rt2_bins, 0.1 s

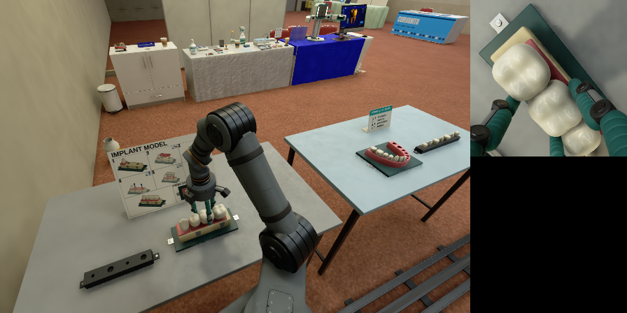R 506 -53 88, 0 0 -100, -99 13 0, 66. Base. Camera 12 123 811, 65 -41 -64, -53 -85 0

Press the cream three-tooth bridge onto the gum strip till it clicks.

0 128 128 128 128 128 128 89 128 128 128
